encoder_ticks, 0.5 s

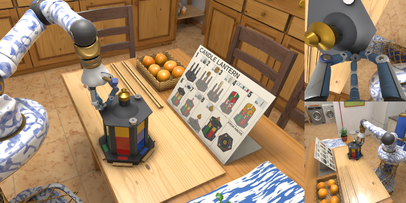R joints -23 70 -110 127 68 89 103, 306 -252 212, 8 -10 -99, -84 52 -12, 24, tips 0 -19 144, 17 10 146, -19 7 145. Torso joints 500. Base. Camera -147 -805 763, 63 48 -61, 62 -78 3
1790,2843,792,3495,2822,3059,3222,24,0,-19,144,17,10,146,-19,7,145,500,0,0,2048

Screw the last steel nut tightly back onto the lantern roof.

1744,2727,834,3492,2750,2947,2582,15,0,-17,144,10,5,143,-11,6,143,500,0,0,2048
